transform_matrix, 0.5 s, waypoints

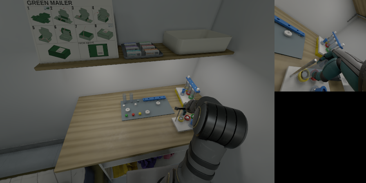R 469 -230 121, 6 -4 -100, 86 -50 7, 25, tips 13 19 104, 18 56 105, 4 57 106. Base. Camera 24 149 710, 76 -8 -64, -10 -99 0
matrix: 0.504 0.861 0.065 0.469 0.864 -0.502 -0.038 -0.230 0.000 0.075 -0.997 0.121; gripper: 0.025; thumb: 0.013 0.019 0.104; index: 0.018 0.056 0.105; middle: 0.004 0.057 0.106
base: 0.000 0.000 0.000

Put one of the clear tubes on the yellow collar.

matrix: 0.504 0.861 0.065 0.468 0.864 -0.502 -0.037 -0.228 0.000 0.075 -0.997 0.099; gripper: 0.010; thumb: 0.013 0.029 0.102; index: 0.017 0.051 0.104; middle: 0.004 0.052 0.104
